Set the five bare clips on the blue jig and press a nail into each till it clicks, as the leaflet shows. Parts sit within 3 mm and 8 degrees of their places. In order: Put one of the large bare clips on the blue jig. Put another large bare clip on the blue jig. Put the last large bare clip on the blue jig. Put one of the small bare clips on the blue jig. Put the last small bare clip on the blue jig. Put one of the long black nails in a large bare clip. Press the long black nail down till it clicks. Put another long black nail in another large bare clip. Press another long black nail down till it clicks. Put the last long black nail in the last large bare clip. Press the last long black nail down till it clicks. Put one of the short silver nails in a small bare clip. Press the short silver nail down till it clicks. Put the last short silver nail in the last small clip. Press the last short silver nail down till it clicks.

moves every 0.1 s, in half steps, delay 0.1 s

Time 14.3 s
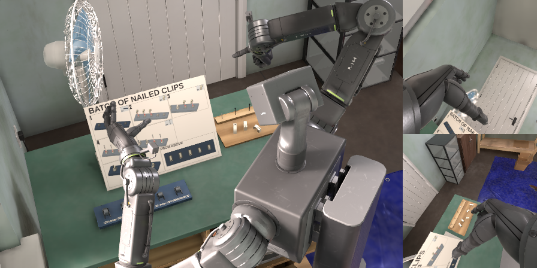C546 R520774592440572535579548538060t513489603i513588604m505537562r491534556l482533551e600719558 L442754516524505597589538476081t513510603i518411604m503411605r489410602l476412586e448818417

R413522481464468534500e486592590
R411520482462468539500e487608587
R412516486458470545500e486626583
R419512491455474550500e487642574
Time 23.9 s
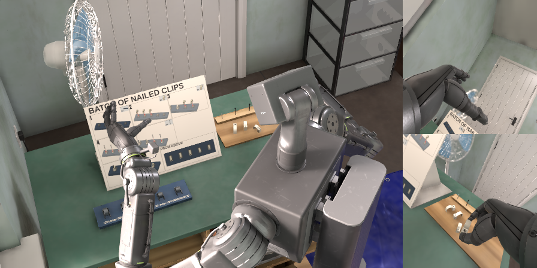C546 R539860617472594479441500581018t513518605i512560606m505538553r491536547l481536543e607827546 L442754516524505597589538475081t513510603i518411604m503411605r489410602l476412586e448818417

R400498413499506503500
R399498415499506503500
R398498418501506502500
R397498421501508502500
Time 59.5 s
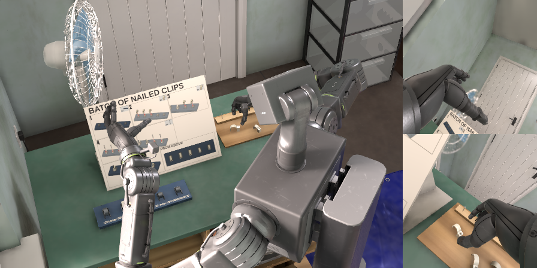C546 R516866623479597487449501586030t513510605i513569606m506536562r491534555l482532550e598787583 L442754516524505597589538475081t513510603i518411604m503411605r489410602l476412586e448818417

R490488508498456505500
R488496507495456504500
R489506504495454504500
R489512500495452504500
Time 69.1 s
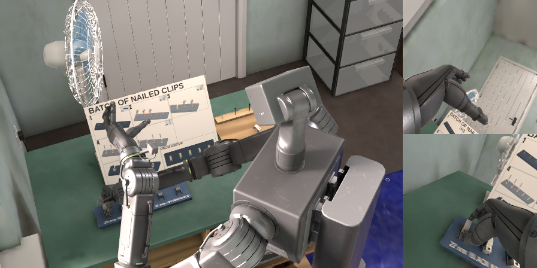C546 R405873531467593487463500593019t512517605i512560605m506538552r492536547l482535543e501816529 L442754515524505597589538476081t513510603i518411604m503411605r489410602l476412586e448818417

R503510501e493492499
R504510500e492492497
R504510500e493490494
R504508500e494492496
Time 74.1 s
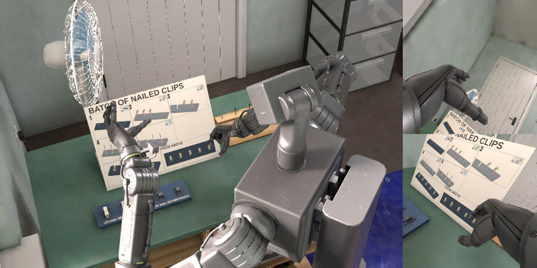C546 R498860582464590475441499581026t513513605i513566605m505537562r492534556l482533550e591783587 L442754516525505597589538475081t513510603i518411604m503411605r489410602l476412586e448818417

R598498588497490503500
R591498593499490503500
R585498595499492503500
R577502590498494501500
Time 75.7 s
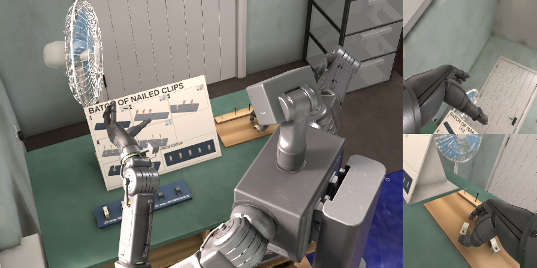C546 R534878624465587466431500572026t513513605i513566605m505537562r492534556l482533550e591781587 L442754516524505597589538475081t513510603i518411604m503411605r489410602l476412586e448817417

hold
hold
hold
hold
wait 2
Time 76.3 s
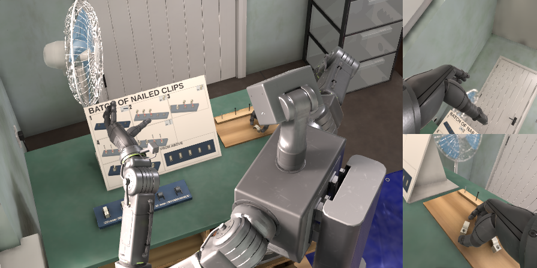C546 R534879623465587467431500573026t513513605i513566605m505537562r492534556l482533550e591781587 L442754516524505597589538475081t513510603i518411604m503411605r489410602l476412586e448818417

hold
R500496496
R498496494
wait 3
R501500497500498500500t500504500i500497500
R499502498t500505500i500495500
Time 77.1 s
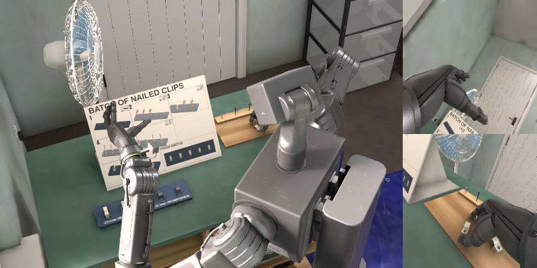C546 R533879623465587467431500573026t513513605i513566605m505537562r492534556l482533550e591781587 L442754516524505597589538475081t513510603i518411604m503411605r489410602l476412586e448818417

Rt500505500i500495500
Rt500505500i500495500
Rt500504500i500495500
Rt500504500i500495500
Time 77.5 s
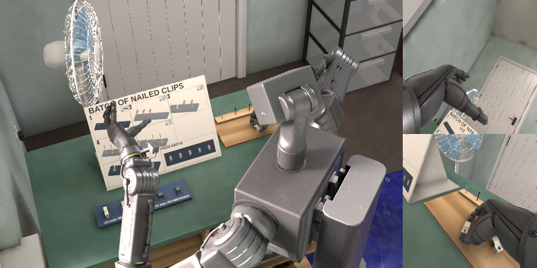C546 R533879623465587466431500572019t513518605i513562605m505537562r492534556l482533550e590781588 L442754516524505597589538475081t513510603i518411604m503411605r489410602l476412586e448818417

Rt500504500i500495500
Rt500502499i500497499
Rt500506498i500493498m500500499r500500499l500500499
Rt501511497i501489497m500500497r500500497l500500498
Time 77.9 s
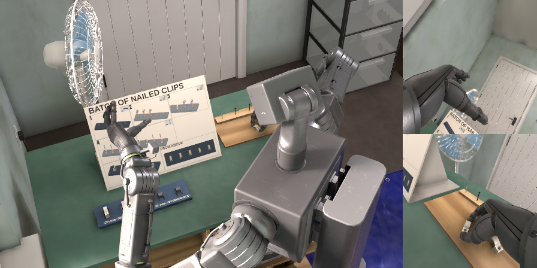C546 R533879623465587466431500572015t513520605i513559606m505537562r492534556l482533550e590781588 L442754516524505597589538475081t513510603i518411604m503411605r489410602l476412586e448818417

hold
Rm500500497l501500498
Rm500500497r500500498l501500498
Rr500500498
Rm500500497r500500498l500500498
hold
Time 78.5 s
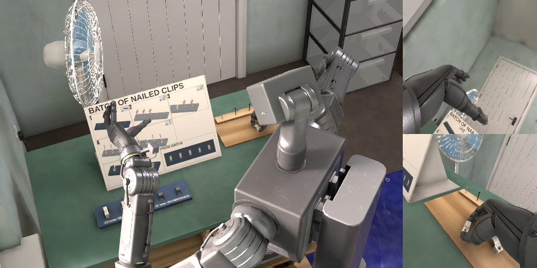C546 R533879623465587466431500572014t513521604i513558605m505537557r492534551l483533546e590781588 L442754516524505597589538475081t513510603i518411604m503411605r489410602l476412586e448818417

Rm500500498r500500498l500500498
Rt500510498m500500498r500500498
R501490497
R501480497
R501460497m500501499r500501498l500501499
R498442494
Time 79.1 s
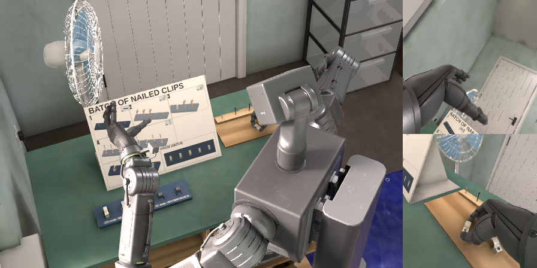C546 R533878623465587466431500572014t512521604i513558605m505537554r492533549l482533545e591781587 L442754516524505597589538475081t513510603i518411604m503411605r489410602l476412586e448818417

R487424479500504500500
R472416462500508500500
R452428439501510502500t501510498r499501499l500501499
R435448423501512502500
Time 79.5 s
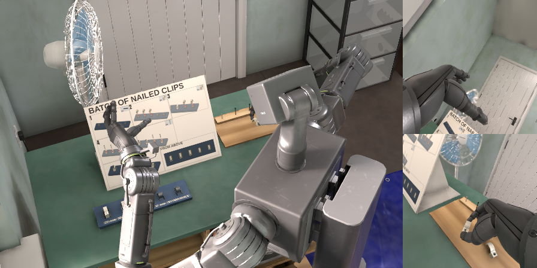C546 R531867620465588467432501574014t512521604i512558605m505538553r492534548l482534544e600775583 L442754516525505597589538475081t513510603i518411604m503411605r489410602l476412586e448818417

R421472411501512502500
R415486405501512502500
R416494402498512501500
R416498402498514501500
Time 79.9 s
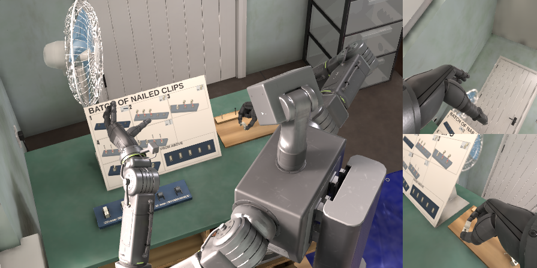C546 R518860606462588471438499578014t512521604i512558605m505538553r491535547l482535543e601772583 L442754516524505597589538475081t513510603i518411604m503411605r489410602l476412586e448818417

R416498404498514501500
R415498405500514500500
R413498406500514500500
R411498406500514500500
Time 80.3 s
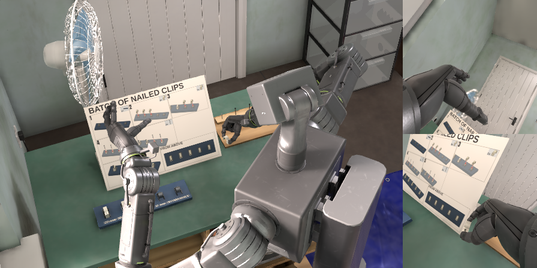C546 R503860590459587473445500584014t512521604i512558605m505538553r491535547l482535543e594778586 L442754516524505597589538475081t513510603i518411604m503411605r489410602l476412586e448818417

R410498409500514500500
R410500409500514500500
R408500410501514502500
R409500412501514502500
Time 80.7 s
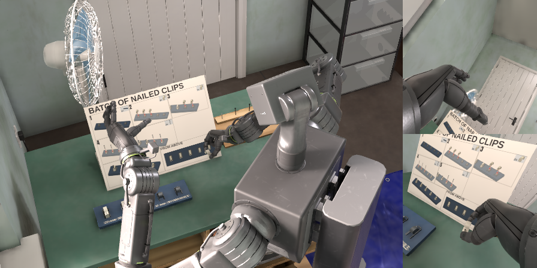C546 R487860574458587477453500588014t512521604i512558605m505538553r491535547l482535543e580790589 L442754516524505597589538476081t513510603i518411604m503411605r489410602l476412586e448818417

R409504414500512500500
R413512416500512500500
R425528426500510500500
R443542443501508502500
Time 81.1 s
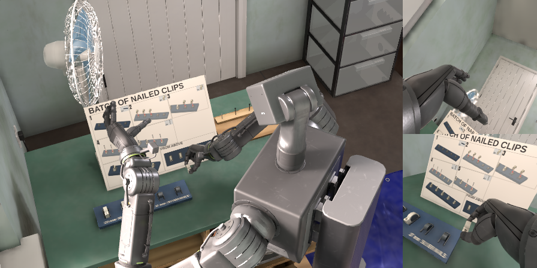C546 R471861559456587480460500592014t512521604i512558605m505538553r491535547l482535543e561804586 L442754516524505597589538476081t513510603i518411604m503411605r489410602l476412586e448818417

R469550465500506500500
R488550486
R500540496
R502528499
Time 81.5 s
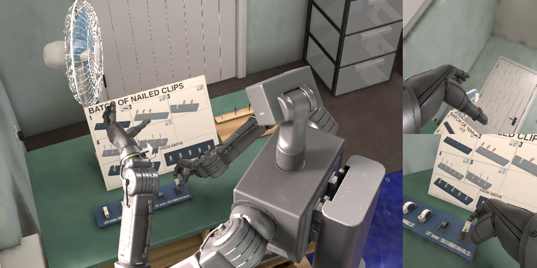C546 R463870552455588482464500593014t512521604i512558605m505538553r491535547l482535543e551813580 L442754516524505597589538476081t513510603i518411604m503411605r489410602l476412586e448818417

hold
hold
R502500499
hold
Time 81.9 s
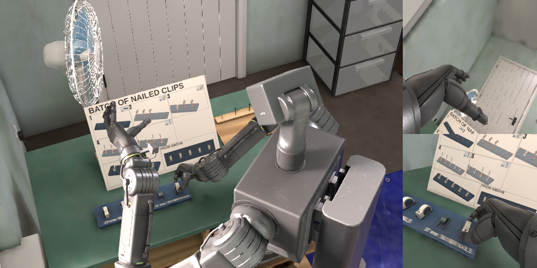C546 R463873551455587482464500593014t512521604i512558605m505538553r491535547l482535543e551815579 L442754516524505597589538475081t513510603i518411604m503411605r489410602l476412586e448818417

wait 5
R503498501
hold
hold
hold
R501500497
R501502497501502502500
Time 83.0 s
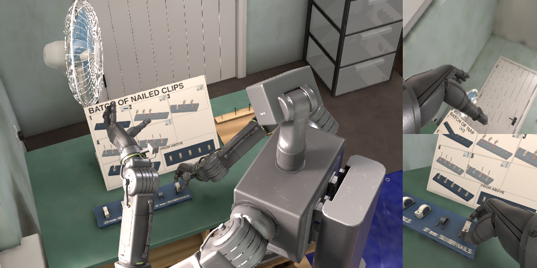C546 R463873552455587482464500593014t512521604i512558605m505538553r491535547l482535543e551814579 L442754516524505597589538475081t513510603i518411604m503411605r489410602l476412586e448818417

R501506497
R502508499
R502510499501500502500
R502510499
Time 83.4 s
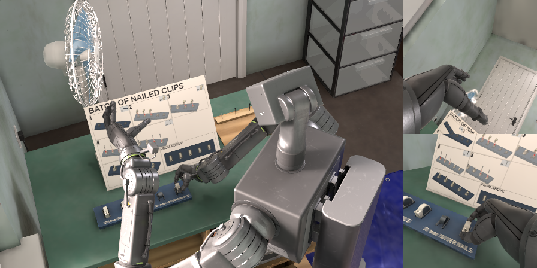C546 R463875552454587483464500593014t512521604i512558605m505538553r491535547l482535543e551815579 L442754516524505597589538475081t513510603i518411604m503411605r489410602l476412586e448818417

R502512499
R502512499
R501510497
R499506498
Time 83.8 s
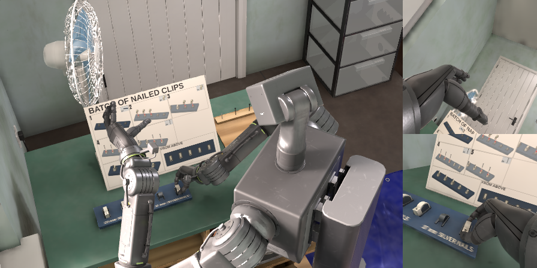C546 R463877552454587483464500593014t512521604i512558605m505538553r491535547l482535543e551816578 L442754516524505597589538475081t513510603i518411604m503411605r489410602l476412586e448818417

hold
R502500499
hold
hold
R502500499t500505499i501495499
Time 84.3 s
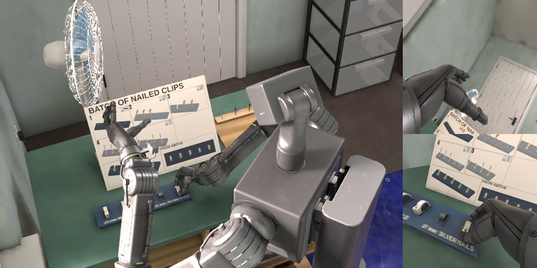C546 R463878552454587483464500593014t512521604i512558605m505538553r491535547l482535543e551817578 L442754516524505597589538475081t513510603i518411604m503411605r489410602l476412586e448818417

Rt500501500i500499500
Rt500499500i500501500
R500500500t500498500i500502500
Rt500498500i500502500
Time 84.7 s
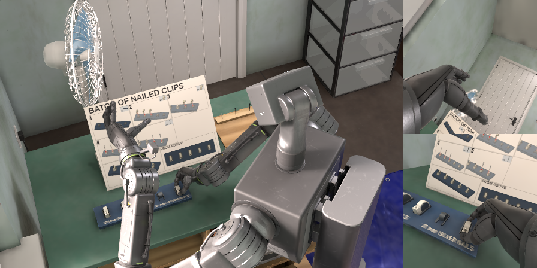C546 R463878552454587483464499593017t512519604i512559605m505538553r491535547l482535543e551817578 L442754516524505597589538475081t513510603i518411604m503411605r489410602l476412586e448818417

Rt500497500i500503500
Rt500494500i500506500m500499503r500500502l500500502
Rm500499506r500499503l500499503
Rm500499506r500499506l500498505
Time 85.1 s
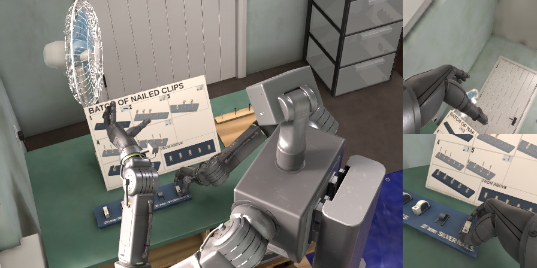C546 R463878552454587483464500593023t512515604i512564605m505537555r491535548l482535544e551817578 L442754516524505597589538475081t513510603i518411604m503411605r489410602l476412586e448818417

Rm500500505
Rm500500504l500500503
Rr500500502l501500501
Rr500500502l501500501
hold
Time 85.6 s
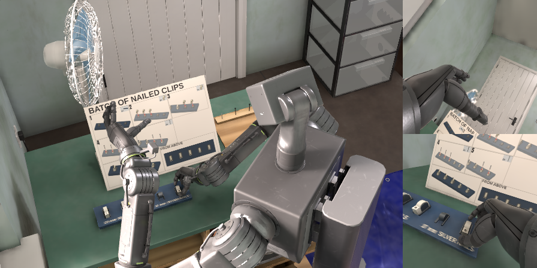C546 R463878552454587483464500593026t512512604i513566605m505537562r491534554l482533549e551817578 L442754516524505597589538475081t513510603i518411604m503411605r489410602l476412586e448818417

Rr500500502l500500501
R502498499r500500501l500500501
R502488499e496490506
R502472499
R504446500499496498500
R511424506501490497500
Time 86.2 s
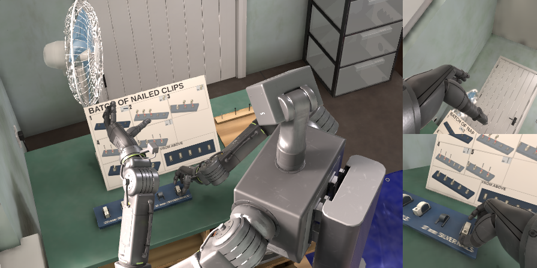C546 R463876552454587483464499593026t512512604i513566605m505537562r491534555l482533550e551816578 L442754516524505597589538475081t513510603i518411604m503411605r489410602l476412586e448818417

R537420528502482495500
R566432551504476494500e578420550
R589456572503472492500e607408547
R599474581503470492500e619406534
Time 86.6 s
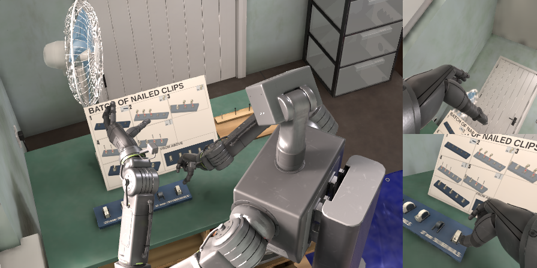C546 R468863556458588480456499590026t512512604i513566605m505537562r491534555l482533550e558806585 L442755516525505597589538475081t513510603i518411604m503411605r489410602l476412586e448818417

R603488586503468492500e621408518
R603494586505466491500
R602498588506464493500
R600498589506464493500
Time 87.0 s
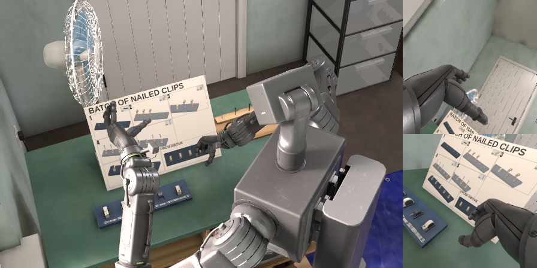C546 R486860571466591475440500580026t512512604i513566605m505537562r491534555l482533550e579790589 L442754516525505597589538475081t513510603i518411604m503411605r489410602l476412586e448817417

R599500592506464493500
R595498591505466491500
R580498580506470493500
R561496566507476497500
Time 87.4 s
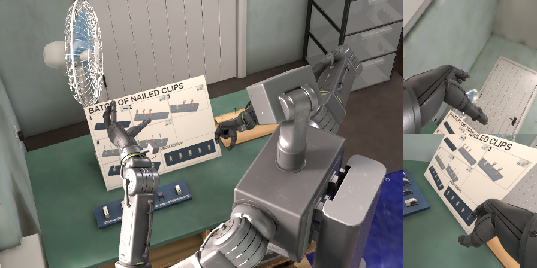C546 R504861587477593472424500564026t512512604i513566605m505537562r491534555l482533550e594778586 L442754516525505597589538475081t513510603i518411604m503411605r489410602l476412586e448817417

R550496555506478498500
R548498550506480498500
R548498550506480498500
R549498552506480498500
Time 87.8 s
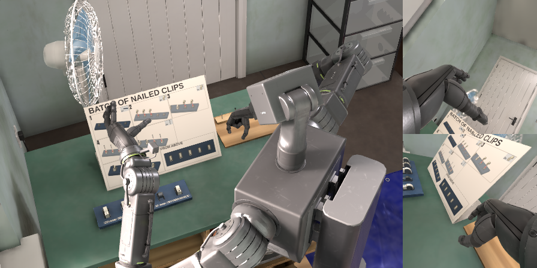C546 R514861598483594472415500553026t512512604i513566605m505537562r491534555l482533550e599773584 L442754516524505597589538475081t513510603i518411604m503411605r489410602l476412586e448817417

R549496553506480498500
R556496564506476498500
R570496578507472497500
R580500591508468499500
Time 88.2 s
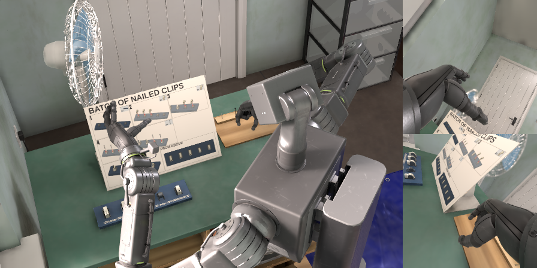C546 R523861608488596473409500542026t512512604i513566605m505537562r491534555l482533550e600772583 L442754516524505597589538475081t513510603i518411604m503411605r489410602l476412586e448817417

R585504595510468498500
R575512584508470499500
R560522564508476499500
R546528550506482500500
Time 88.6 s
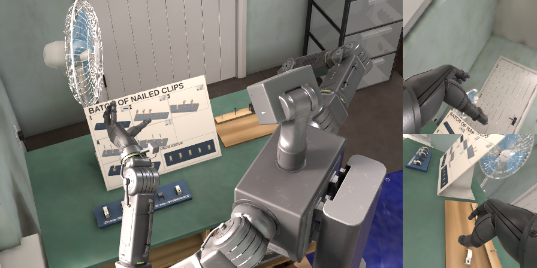C546 R538862625494597476403500525026t512512604i513566605m505537562r491534555l482533550e598774585 L442754516524505597589538475081t513510603i518411604m503411605r489410602l476412586e448817417

R537536539506484498500
R525552525506486498500
R513564510506488498500
R506562500504492499500
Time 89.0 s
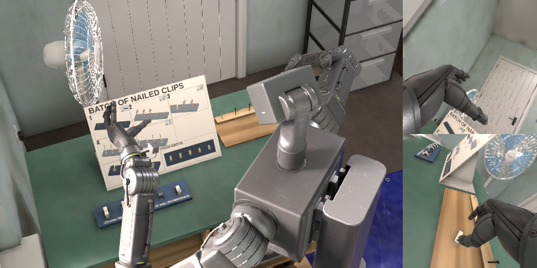C546 R545868633496598478401499514026t512512604i513566605m505537562r491534555l482533550e591781587 L442754516524505597589538475081t513510603i518411604m503411605r489410602l476412586e448817417

R503546497
R502530495
R500520496
hold
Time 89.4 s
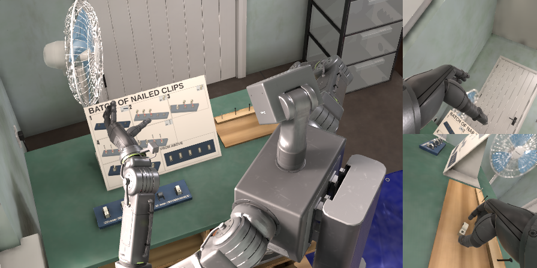C546 R546877633497598479401499510026t512512604i513566605m505537562r491534555l482533550e587790587 L442754516524505597589538475081t513510603i518411604m503411605r489410602l476412586e448817417

hold
hold
R501498497
hold
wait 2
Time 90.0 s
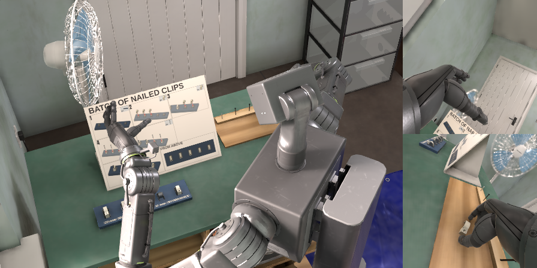C546 R546879633498598479401500510026t512512604i513566605m505537562r491534555l482533550e586791587 L442754516524505597589538475081t513510603i518411604m503411605r489410602l476412586e448817417

hold
hold
hold
R500496496
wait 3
R499500498t500504500i500496500
R499502496t500505500i500495500e501512497
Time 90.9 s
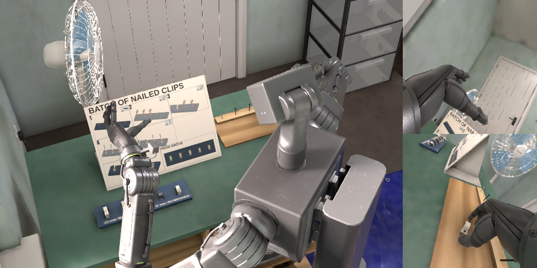C546 R545879633498598479401500510026t512512604i513566605m505537562r491534555l482533550e587790587 L442754516524505597589538475081t513510603i518411604m503411605r489410602l476412586e448817417

Ri500495500
Rt500504500i500495500
Rt500504500i500495500
Rt500504500i500495500
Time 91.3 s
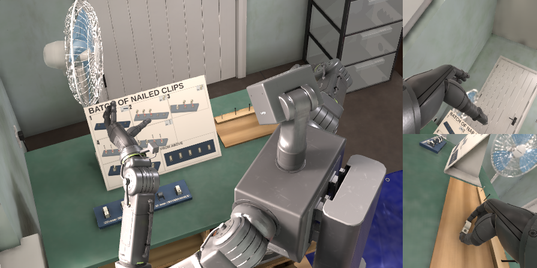C546 R545879633498598479401500510018t512518604i513560605m505537562r491534555l482533550e587792587 L442754516524505597589538475081t513510603i518411604m503411605r489410602l476412586e448818417

Rt500504500i500495500
Rt500502499i500497499
Rt501507498i501493498m500500499r500500499l500500499
Rt501510497i501490497m500500497r500500497l501500498
hold
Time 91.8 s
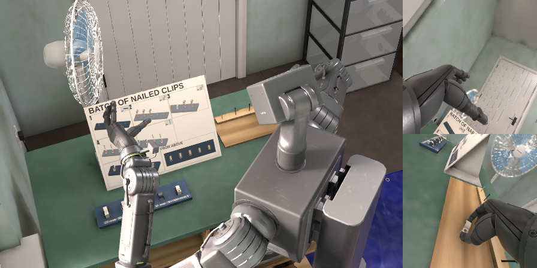C546 R545879633498598479401500510015t512519604i513558605m505537562r491534555l482533550e587792587 L442754516524505597589538475081t513510603i518411604m503411605r489410602l476412586e448818417

Rt501510498i501490498m500500497l501500498
Rm500500497r500500498l500500498
Rr500500498
Rm500500497r500500498l500500498
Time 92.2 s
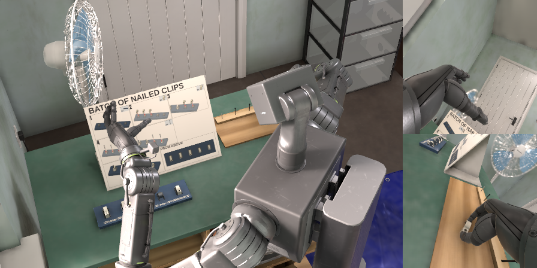C546 R545879633498598479401500510014t513520604i512557605m505537558r492534552l483533547e587792587 L442754516524505597589538475081t513510603i518411604m503411605r489410602l476412586e448818417

hold
Rm500500498r500500498l500501498
R501496497m500500498r500500498
R501488497
R501478497
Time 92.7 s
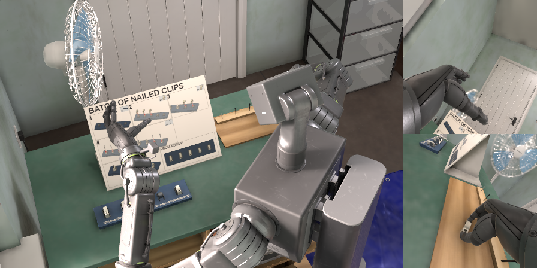C546 R545879633498598479401500510014t513520604i512557605m505537554r492534549l482534544e587792587 L442754516524505597589538475081t513510603i518411604m503411605r489410602l476412586e448818417

R501456497t500509498m500501499r500501499l500501499
R497436493500504500500
R482418477500512500500
R462416455500518500500
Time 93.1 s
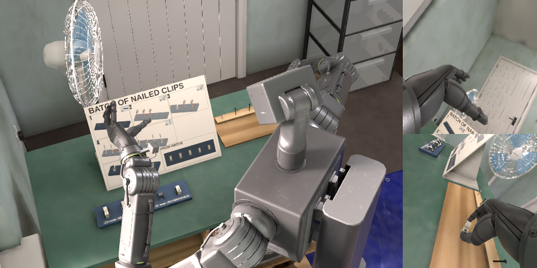C546 R545871632498598480401500512015t512520604i512557605m505538553r492534548l482535543e590786587 L442754516524505597589538475081t513510603i518411604m503411605r489410602l476412586e448818417

R441432429500524500500r500501499l500500499
R426456411500526500500
R417480400498528501500
R417492400499530503500
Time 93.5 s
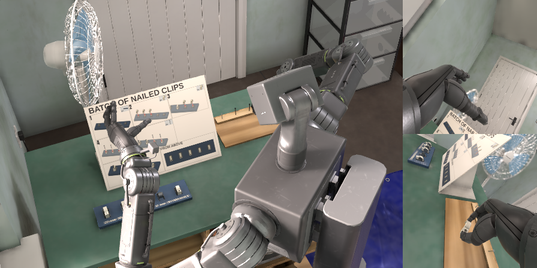C546 R535861620496598481403501526015t512520604i512557605m505538553r492535547l481535543e598772585 L442754516524505597589538475081t513510603i518411604m503411605r489410602l476412586e448818417

R430496416499526503500
R441494433500520504500
R452496446499516503500
R456496449499514503500
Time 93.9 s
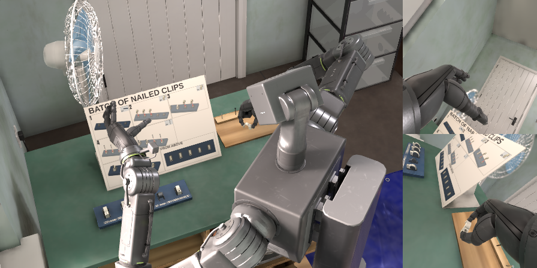C546 R522861607492598482408500540015t512520604i512557605m505538553r492535547l481535542e599768584 L442754516524505597589538475081t513510603i518411604m503411605r489410602l476412586e448818417

R452498444498516501500
R444498436500520500500
R435498434501524502500
R425498425503528503500
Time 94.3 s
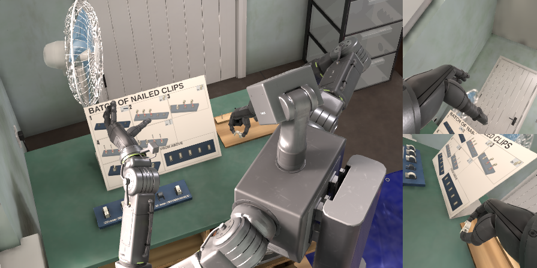C546 R513861597491598481413501549015t512520604i512557605m505538553r492535547l481535542e597771585 L442754516524505597589538475081t513510603i518411604m503411605r489410602l476412586e448818417

R413496416501532504500
R404496411501534502500
R402496410501534502500
R400496413503534501500
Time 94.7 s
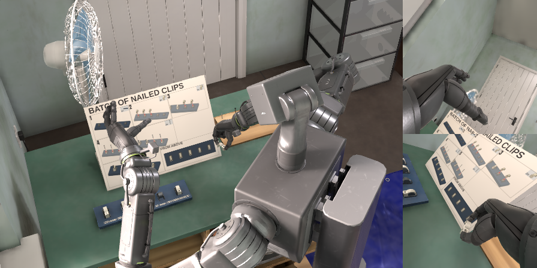C546 R498861582487598484424500564015t512520604i512557605m505538553r492535547l481535542e592786586 L442754516524505597589538476081t513510603i518411604m503411605r489410602l476412586e448818417

R399496414502534499500
R397498416502534499500
R396498419500532500500
R406498428500526500500e367548480
